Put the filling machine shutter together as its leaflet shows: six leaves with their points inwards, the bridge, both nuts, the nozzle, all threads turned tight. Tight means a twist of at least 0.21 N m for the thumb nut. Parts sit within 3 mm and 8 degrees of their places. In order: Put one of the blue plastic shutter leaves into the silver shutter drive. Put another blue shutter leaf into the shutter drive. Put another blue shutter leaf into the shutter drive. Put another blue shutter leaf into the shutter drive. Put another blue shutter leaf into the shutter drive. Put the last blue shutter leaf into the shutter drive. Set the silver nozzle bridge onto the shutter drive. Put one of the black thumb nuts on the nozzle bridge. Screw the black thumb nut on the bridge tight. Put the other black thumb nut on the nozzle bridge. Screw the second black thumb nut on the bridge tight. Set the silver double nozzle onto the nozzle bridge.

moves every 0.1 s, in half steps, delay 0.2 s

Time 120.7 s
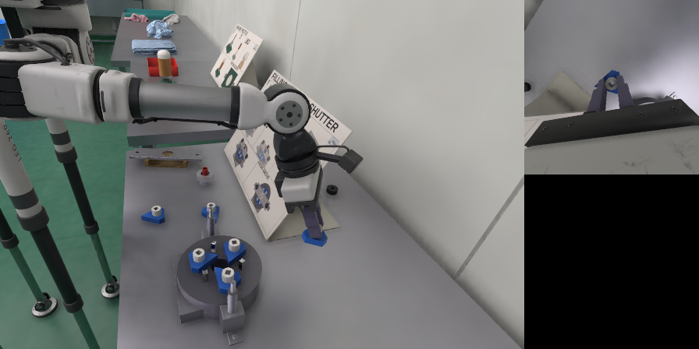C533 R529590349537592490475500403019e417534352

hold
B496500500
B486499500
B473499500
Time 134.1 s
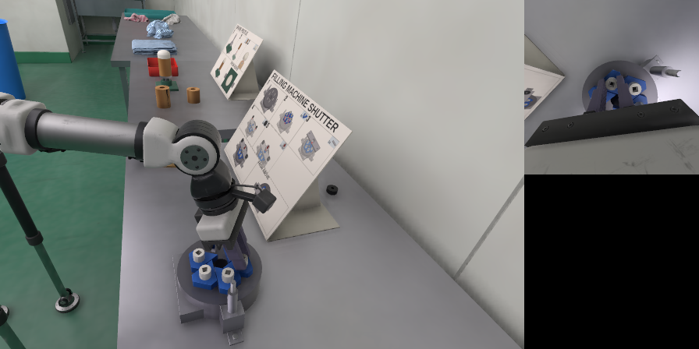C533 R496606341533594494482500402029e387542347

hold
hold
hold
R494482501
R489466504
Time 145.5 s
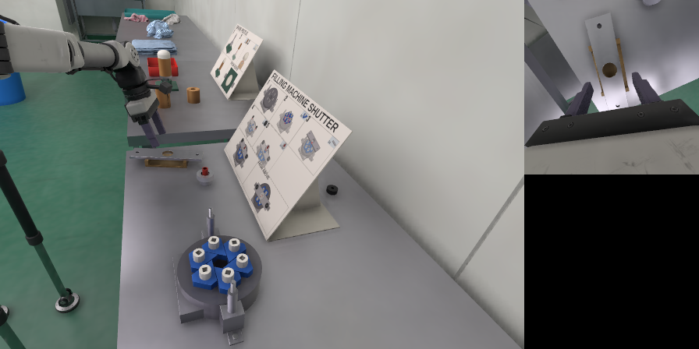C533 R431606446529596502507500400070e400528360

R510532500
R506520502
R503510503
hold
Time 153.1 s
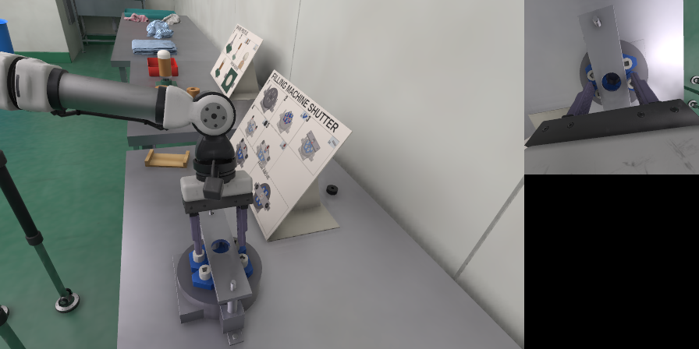C533 R486596343509596473406500466066e391528351

R495474542501474508500
R497482549500468510500
R499486553500466513500
R496488553500466513500
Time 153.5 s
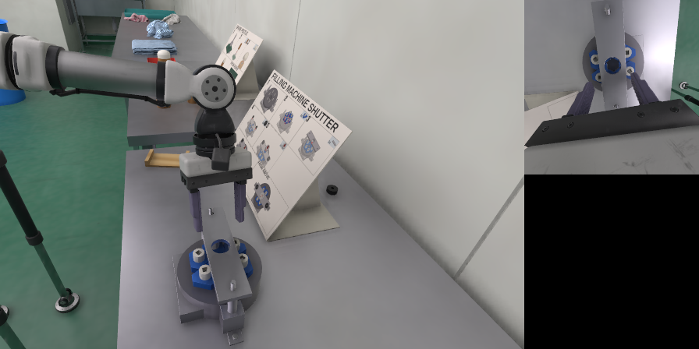C533 R485590351509596474414494449066e391524352

R496490553501466511500
R496492553501466511500
R496492553501466511500
R499492553500466510500
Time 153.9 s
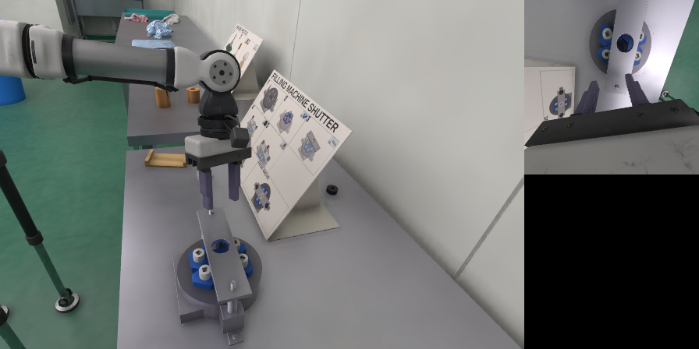C533 R484588363506597477431488429048e393523355

R497492552500466510500
R495492547501468511500
R498494534501474508500
R500496523502482504500
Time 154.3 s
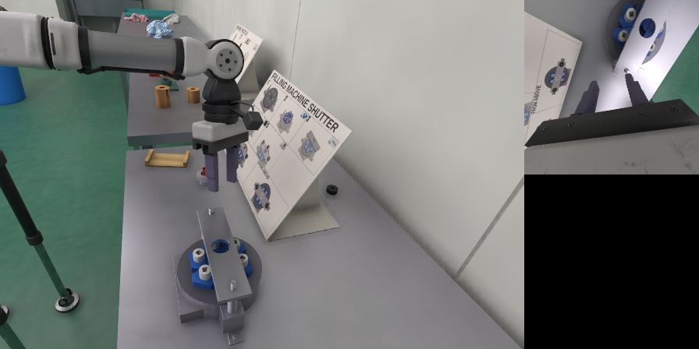C533 R484586374505597478452483414048e396521358

hold
R499500502500498500500
hold
hold
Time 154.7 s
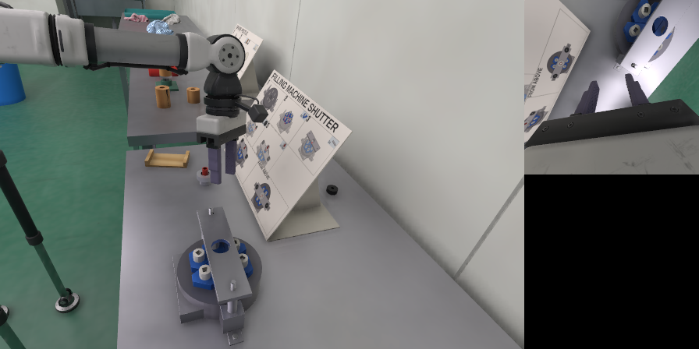C533 R483585377505598479460483410048e396521358

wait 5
B501499500
B504496500
R501502498 B507491500
B511485500
B514480500
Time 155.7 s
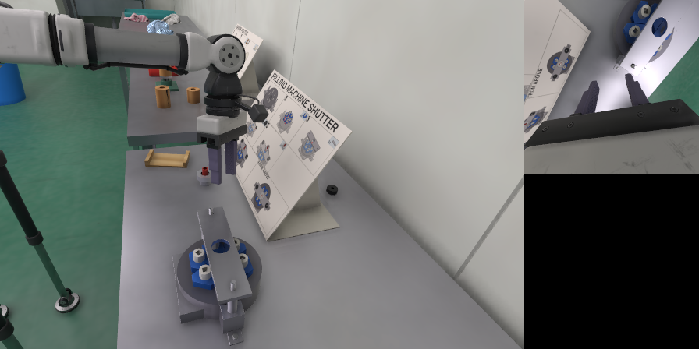C533 R485585376505598479459483410048e398521357

B517476500
B520472500
B523469500
B525466500
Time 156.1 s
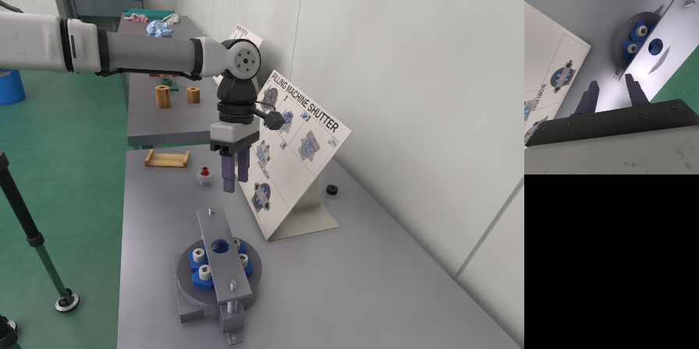C533 R493585368505598479459482410048e408521349

B527463500
B529460500
B530459500
B530458500
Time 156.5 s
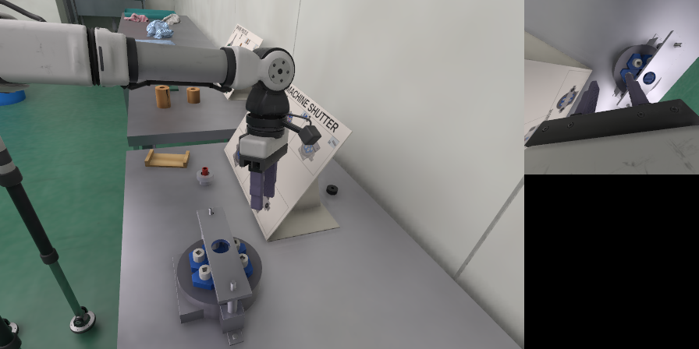C533 R508585356505598479459483410048e423521336

B531457500
B531457501
B531458501
B530459500
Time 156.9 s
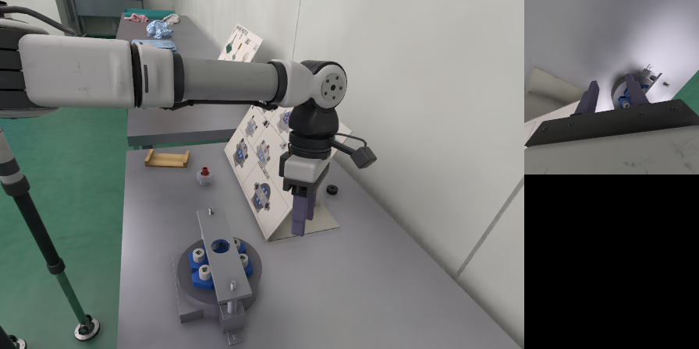C533 R526585342505598479459483410048e441521321

B528461500
B527463500
B525466500
B522469500
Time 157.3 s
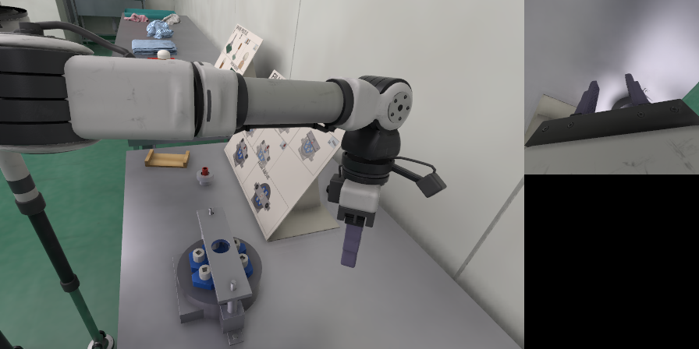C533 R543585328505598479460483410048e457521308

B519473500
B517477500
B514482500
B510486500
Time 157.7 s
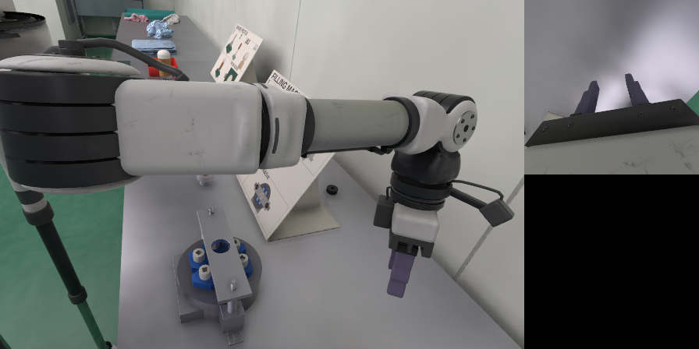C533 R555585317505598479460483410048e469521298

B506491500
hold
hold
hold
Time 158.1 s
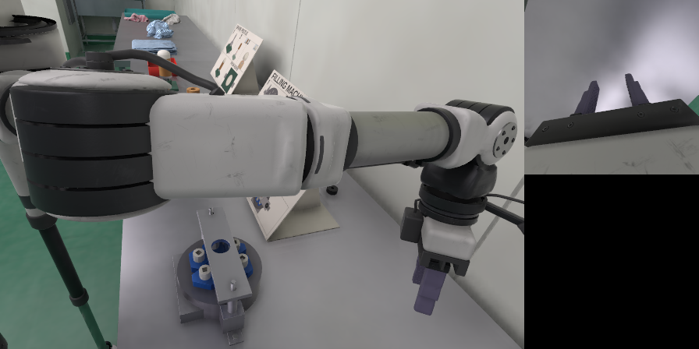C533 R560586313505598479460483410048e473521295

hold
hold
R500500500
hold
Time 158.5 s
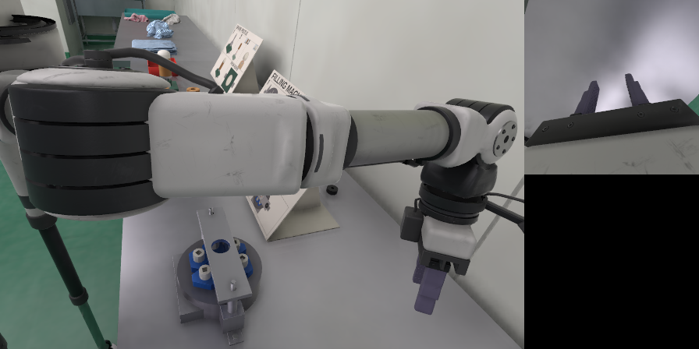C533 R560585314505598479460483410048e473521295

hold
hold
R500500500498456509500
R500500500495412519500
R500500500494394523500
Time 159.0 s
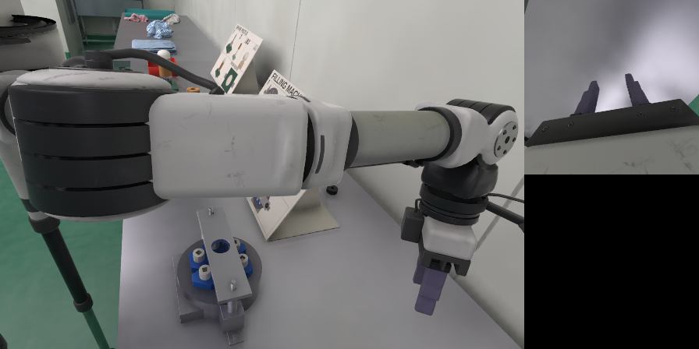C533 R560585314505598479472481406048e473521295

R500500500496394525500
R500500500497394523500
R500500503497400520500
R501500508497432516500
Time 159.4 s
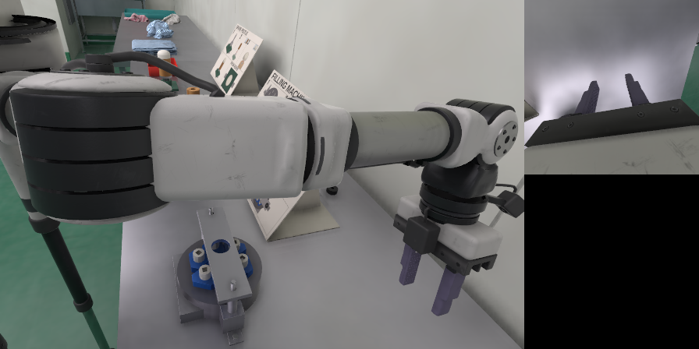C533 R560585314505598479551480416048e473522295

R504500521500464510500
R505498545501472508500
R507498567502470510500
R509496579504466511500
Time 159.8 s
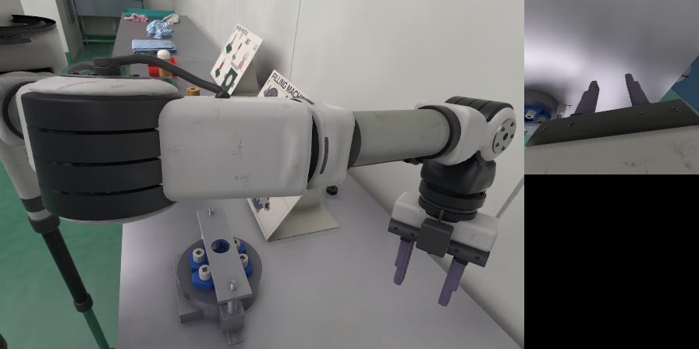C533 R560585319504598480580485442048e475522297

R511498583504466511500
R511498586505466509500
R510498587505464509500
R509496584505464509500
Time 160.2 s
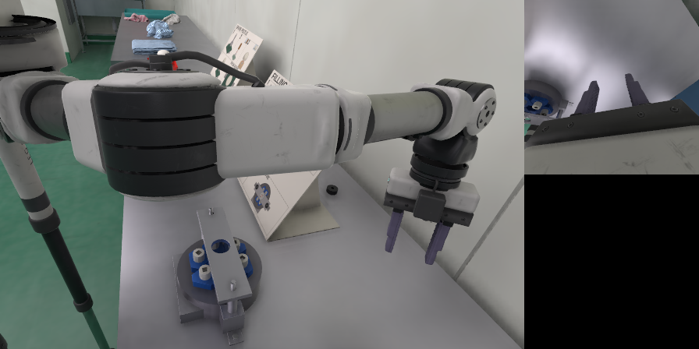C533 R563585337501599484593494464048e482523305

R508498586505464509500
R507500587505466509500
R505500586505466507500
R504500585505464507500
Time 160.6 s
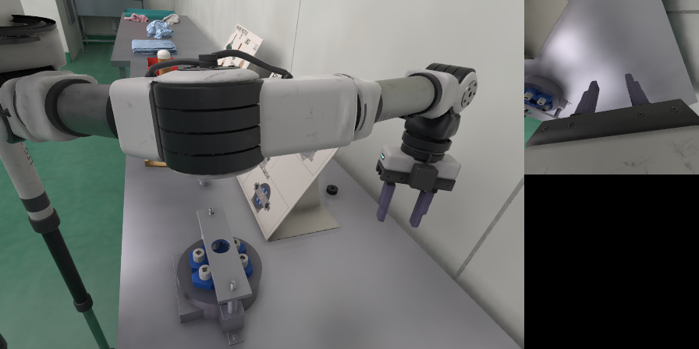C533 R565584355497599487600501490048e489525316

R500502587507464508500
R497502587507464508500
R495504586507464508500
R492504586508464506500
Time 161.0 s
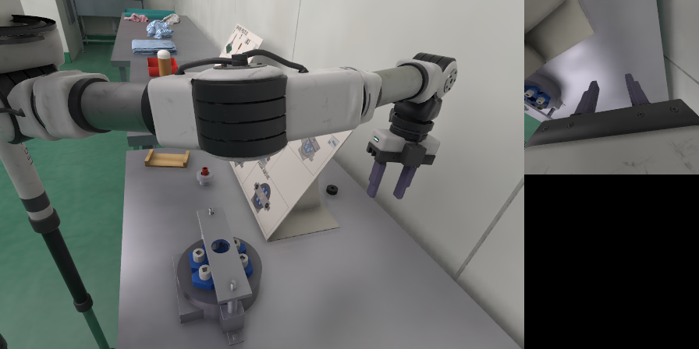C533 R565584374495599490598507518048e495526327

R491506585508466506500
R488506585508466506500
R485508586508464506500
R481510585509464505500
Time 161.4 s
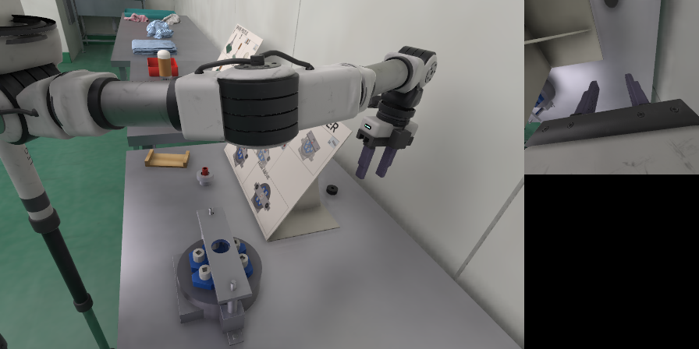C533 R563586393492599494589510544048e499529339

R478512582509464505500
R475512582509464505500
R475514582509466505500
R478514582507466503500
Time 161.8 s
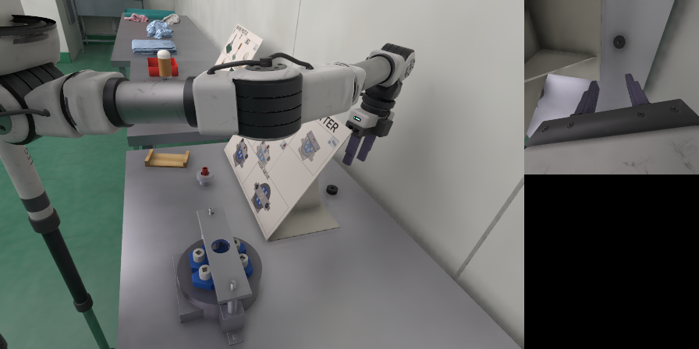C533 R559588411489599498574510567048e501532349

R478514582507464503500
R481516582510464503500
R483518582510464503500
R487520580510466503500
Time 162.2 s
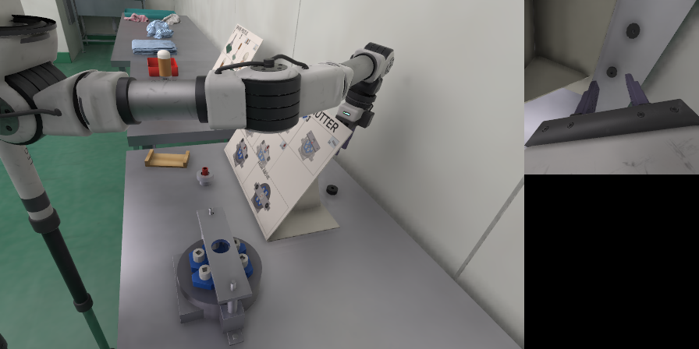C533 R554591429486599501553507585048e502535362

R490522574510468503500
R492524552509474502500
R495520532506482499500
R499512514503490500500
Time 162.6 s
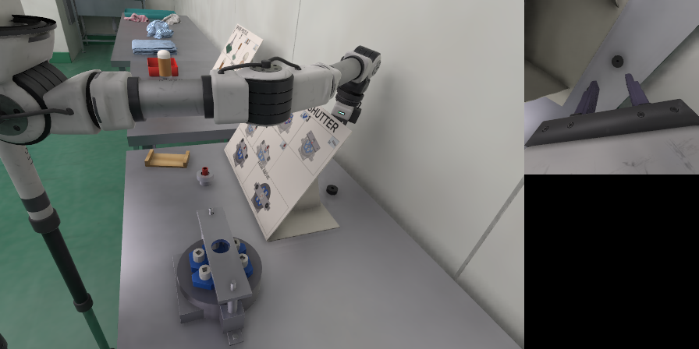C533 R552596445483599504531501595048e500539376

hold
hold
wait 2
Re498482499
Re497468500
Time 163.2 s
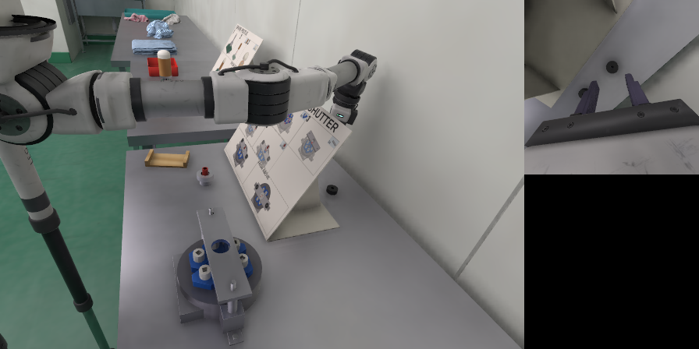C533 R551598446483598505527500596048e500540378

Re496464505
Re493464505
Re492462509
Re492462514
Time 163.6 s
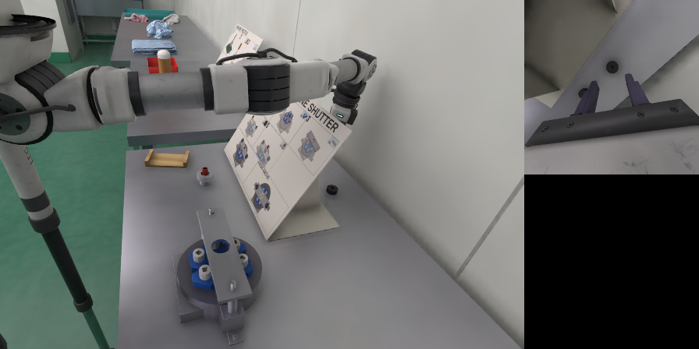C533 R551598446483599504527500596048e499533379

Re490466512
Re490470515
Re488468518
Re487470520
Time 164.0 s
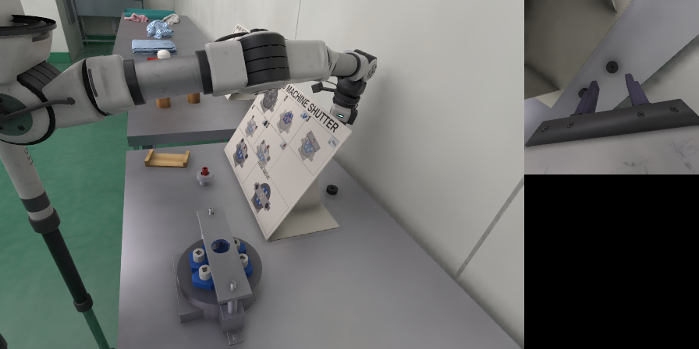C533 R551598446483598504527500596048e497525382

Re487474520
Re485476522
hold
R500498500
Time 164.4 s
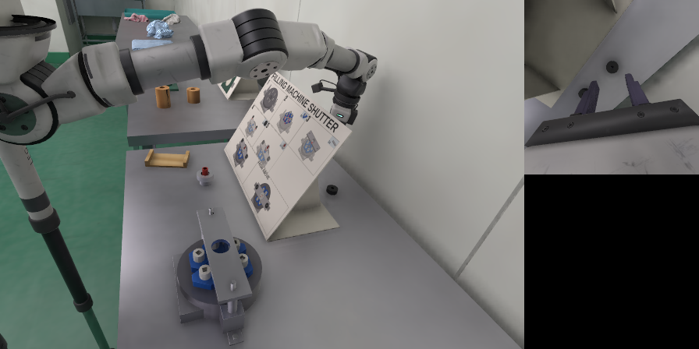C533 R551598446483599504527500596048e494519386

hold
hold
hold
R496528502
R495554503e509532489
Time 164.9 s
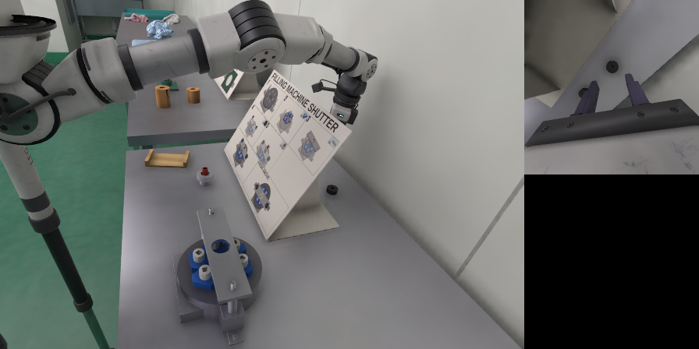C533 R551598446483598504527500596048e494519387

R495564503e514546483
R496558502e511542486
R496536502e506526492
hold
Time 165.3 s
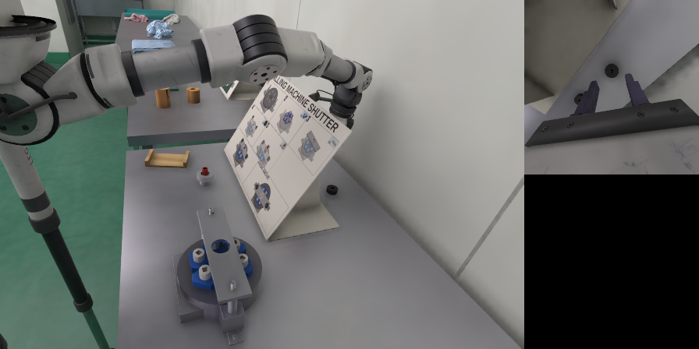C533 R550608447483598504527500596048e497527385

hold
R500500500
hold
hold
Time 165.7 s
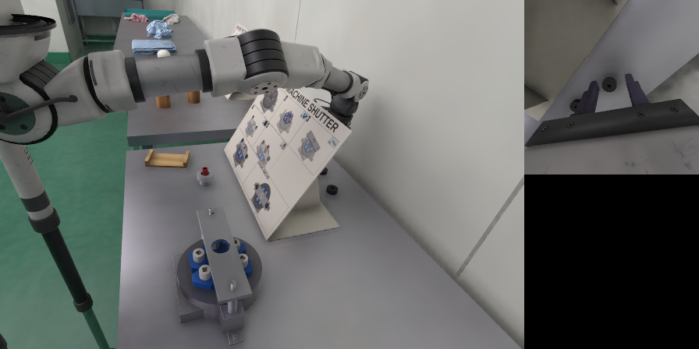C533 R550611447483598504527500596048e497528384

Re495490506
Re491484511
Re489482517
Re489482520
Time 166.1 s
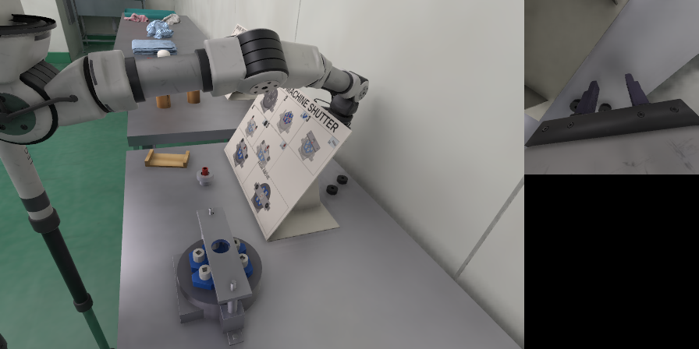C533 R550611447483598504527500596048e496527386

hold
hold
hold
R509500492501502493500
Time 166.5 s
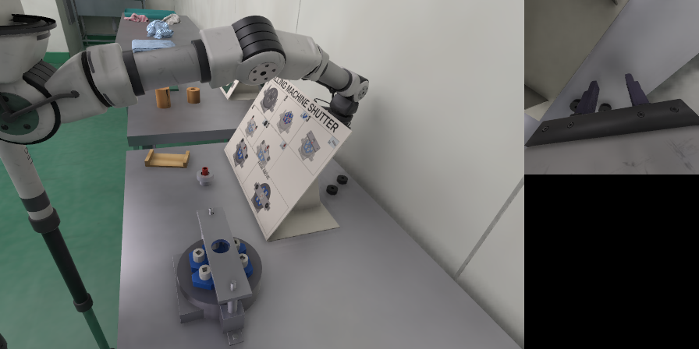C533 R550611447483598504527500596048e495525388

R517502485497502485500
R523506478493500479500
R523514478495500478500e502482481
R517528483497500485500e508504478
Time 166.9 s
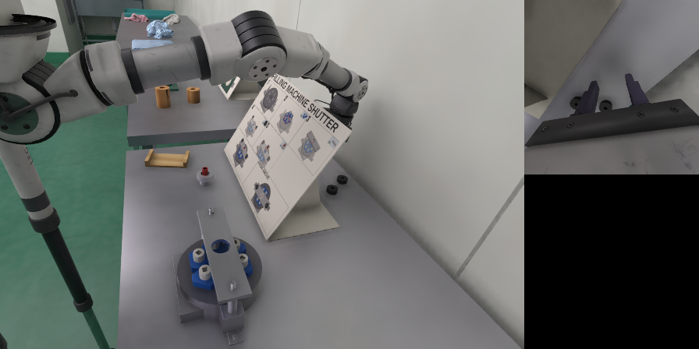C533 R552612445491600503528500596048e495521387

R508536493498500493500e510524485
R503534500e506526492
R500522500e503518493
R500510500
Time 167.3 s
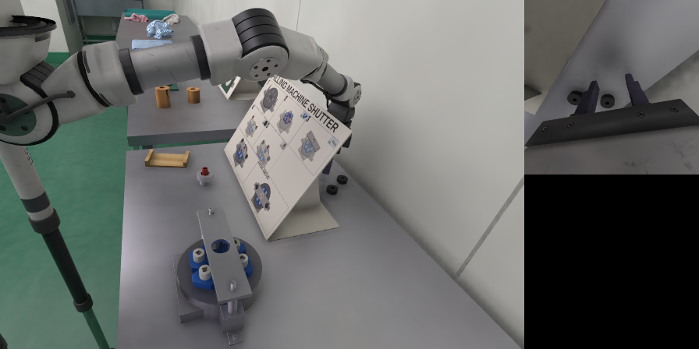C533 R555618442500600500527500596048e497524383

hold
R500500500
R500500500500500500460
R500500500501500498460
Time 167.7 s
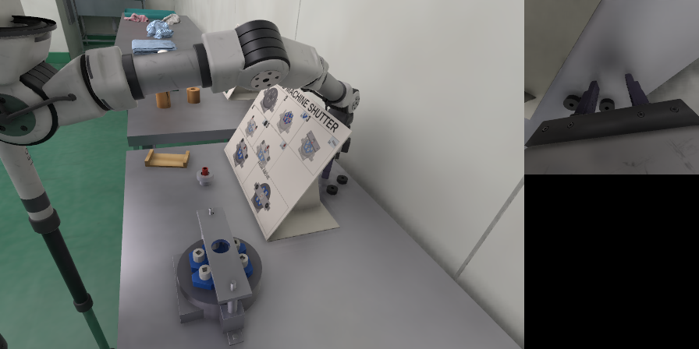C533 R555620442500600500527500596048e497525383

R500500500500500500460
R500500500500500500500
R499500502500500500466
R500500500
hold
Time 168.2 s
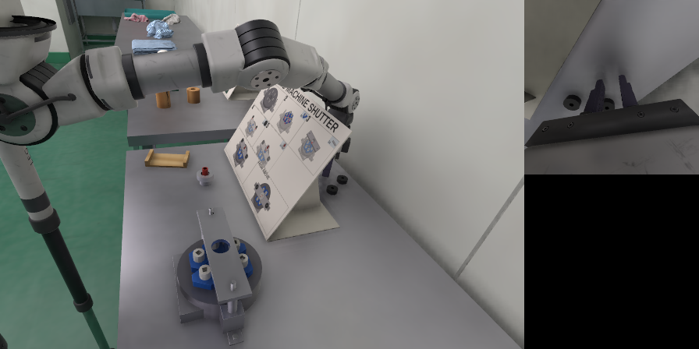C533 R555620442500600501527499596012e497525383

hold
hold
hold
hold
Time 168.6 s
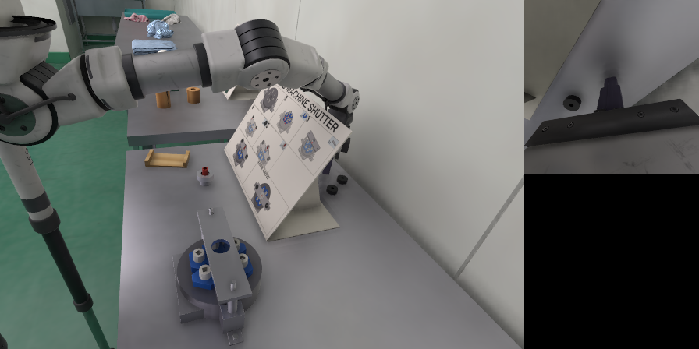C533 R555620442500600501527499596000e497525383

R500500500500500500540
R500500500500500500540
R500500500500500500540
R500500500500500500540
R500500500500500500540
R500500500500500500536
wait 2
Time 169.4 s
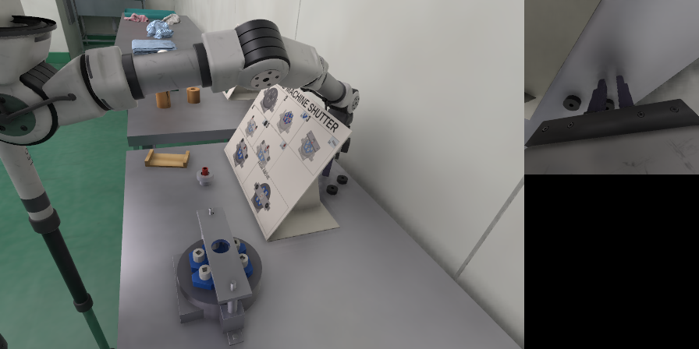C533 R555620442500600501527499596033e497525383

hold
hold
R498488499
R498474499e503490490
R500458500e503490480
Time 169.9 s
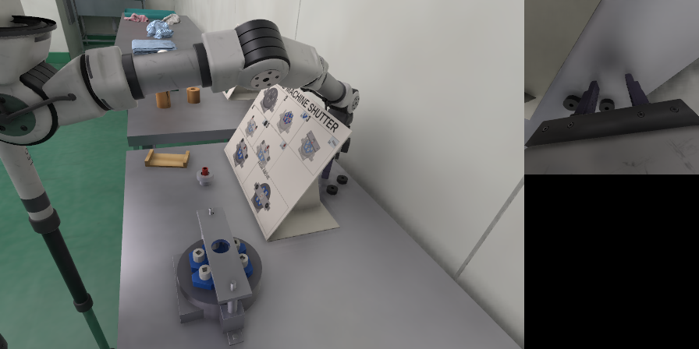C533 R555620442500600501527499596048e497524383

R500450500e505490478
R500454500499498502500e501492483
R498468499e500494490
R500484500e500496497
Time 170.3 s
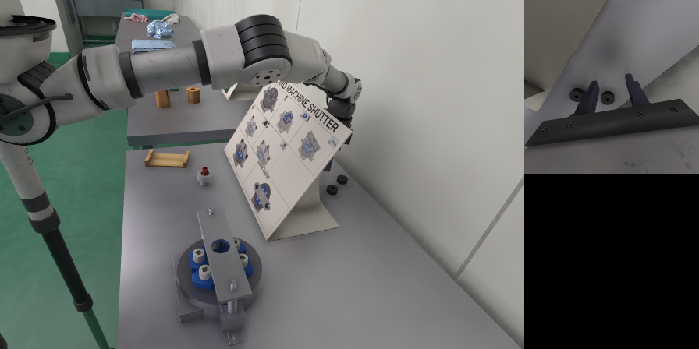C533 R555610442500600501527499596048e497522378

Re498498499
R499500502
hold
hold
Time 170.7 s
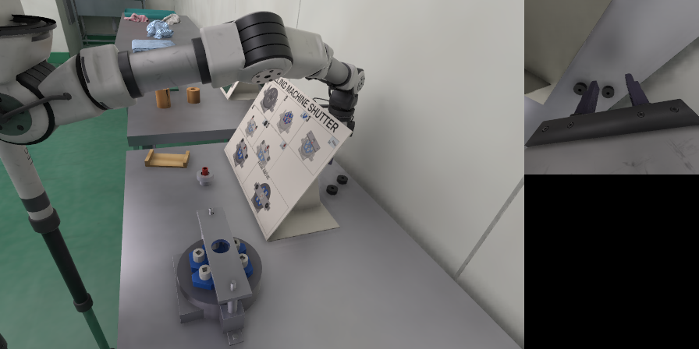C533 R555607442500600500527500596048e497522378

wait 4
R501500498501496498500
R505500494500492497500e504506488
R512502489500484497500e507514482
R517504485501476496500e507510482
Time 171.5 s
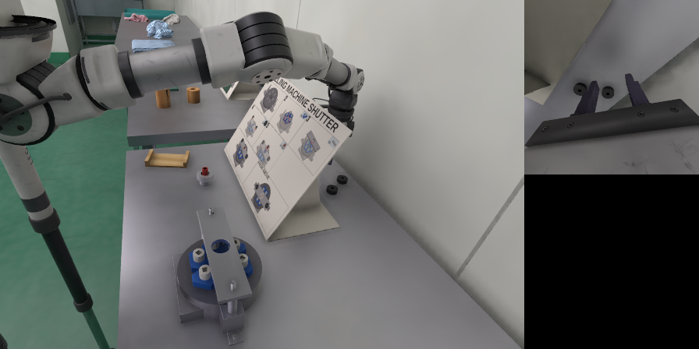C533 R555607442500600500524499597048e498522377

R521504483501472493500e505506481
R521502483501470493500e504502483
R522502479501468493500
R521502481501468493500
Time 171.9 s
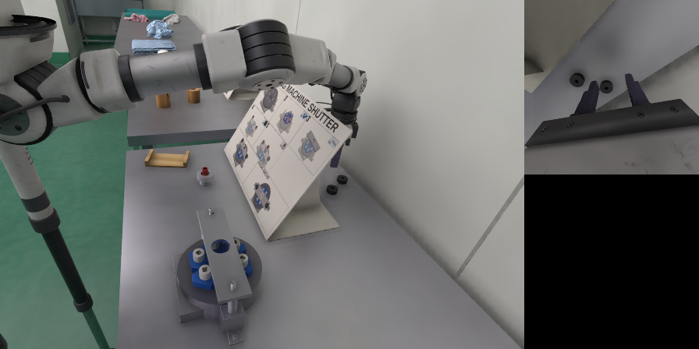C533 R559608439504600501507499600048e499524373

R519504482499470494500
R518504487499474494500
R514502488499480494500
R509502492500488497500
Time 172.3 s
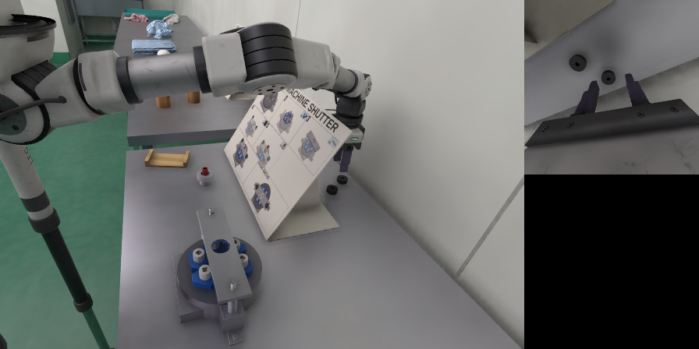C533 R563608435509600503483499599048e500524369

hold
hold
hold
Re497490507
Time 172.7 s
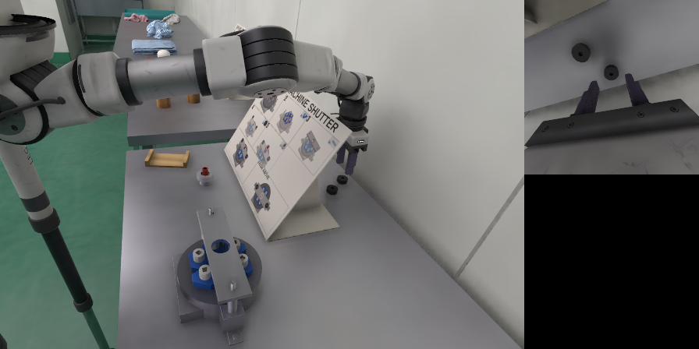C533 R565609433510599503476499597048e500524368

Re492478514
Re490470525
R500498500e487468528
Re486470527
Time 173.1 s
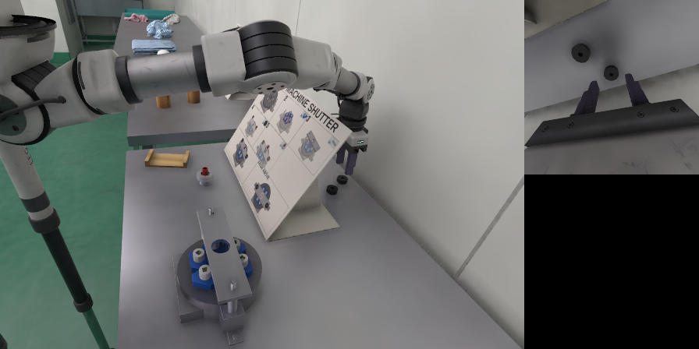C533 R565609433510599503476500597048e498521371

Re487474528
Re489480527
hold
hold
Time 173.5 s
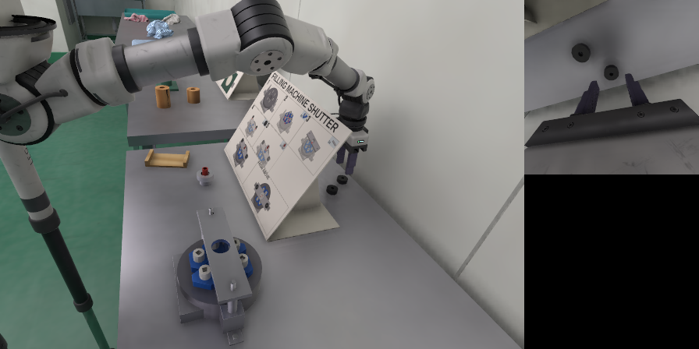C533 R565609433510599503476500597048e496515377

hold
R504528498498498499500
R506554499e515546494
R504556501e519554489
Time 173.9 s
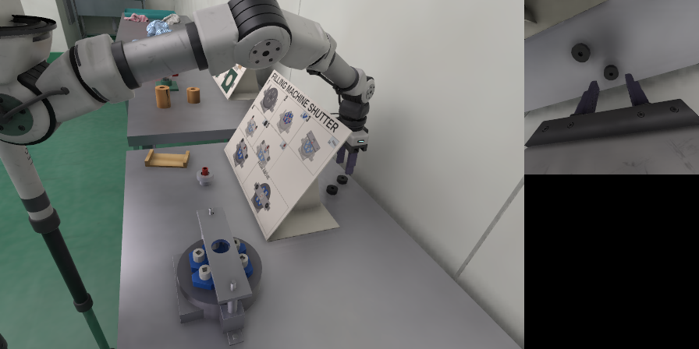C533 R565609433511599503476500597048e496516378

R506536499e513540487
R502516501500500500500
R500504500
hold
